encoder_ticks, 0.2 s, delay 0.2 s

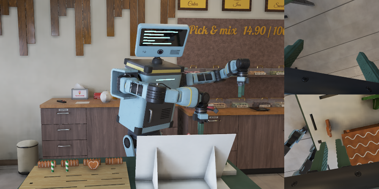R joints 98 14 -96 98 -96 84 30, 412 -2 961, 0 0 -100, 82 -58 0, 18. L joints 111 72 -78 102 97 -108 52, 415 432 1151, 0 -1 -100, -35 94 -1, 110. Torso joints 494. Base. Camera 1323 -1241 1367, -75 65 -12, 66 76 0
3167,2209,957,3166,956,2999,2389,18,3307,2868,1164,3212,3153,815,2644,110,494,0,0,2048

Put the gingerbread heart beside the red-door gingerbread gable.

3206,2384,984,3333,991,3033,2376,28,3306,2868,1163,3213,3153,816,2644,110,494,0,0,2048
